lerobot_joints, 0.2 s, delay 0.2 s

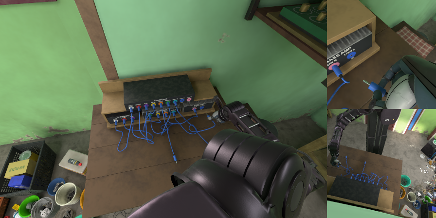R joints -36 37 33 96 40 -60 89, 258 -503 93, 43 37 -82, -8 -89 -44, 2, tips 17 27 90, 16 46 92, 5 38 52, -8 36 47, -18 35 43. Torso joints 892. Base. Head -41 54. Camera 104 -52 744, 45 -38 -81, -65 -76 0
{"j1.pos": -36.1, "j2.pos": 37.4, "j3.pos": 32.9, "j4.pos": 96.3, "j5.pos": 39.7, "j6.pos": -59.6, "j7.pos": 88.9, "grip.pos": 3, "thumb_x.pos": 17.2, "thumb_y.pos": 26.8, "thumb_z.pos": 90.5, "index_x.pos": 15.6, "index_y.pos": 45.8, "index_z.pos": 92.2, "middle_x.pos": 5.3, "middle_y.pos": 37.9, "middle_z.pos": 52.2, "ring_x.pos": -8.1, "ring_y.pos": 35.8, "ring_z.pos": 46.7, "little_x.pos": -18.2, "little_y.pos": 34.7, "little_z.pos": 42.7, "t1.pos": 892.5, "forward.pos": 0.0, "left.pos": 0.0, "turn_left.pos": 0.0, "pan.pos": -40.7, "tilt.pos": 53.9}

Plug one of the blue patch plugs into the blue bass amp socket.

{"j1.pos": -20.9, "j2.pos": 30.6, "j3.pos": 30.5, "j4.pos": 86.1, "j5.pos": 25.1, "j6.pos": -65.6, "j7.pos": 109.2, "grip.pos": 0, "thumb_x.pos": 18.7, "thumb_y.pos": 40.4, "thumb_z.pos": 83.0, "index_x.pos": 18.0, "index_y.pos": 34.3, "index_z.pos": 84.7, "middle_x.pos": 5.3, "middle_y.pos": 37.4, "middle_z.pos": 52.9, "ring_x.pos": -8.2, "ring_y.pos": 35.2, "ring_z.pos": 47.2, "little_x.pos": -17.7, "little_y.pos": 34.0, "little_z.pos": 43.3, "t1.pos": 892.5, "forward.pos": 0.0, "left.pos": 0.0, "turn_left.pos": 0.0, "pan.pos": -40.7, "tilt.pos": 53.8}
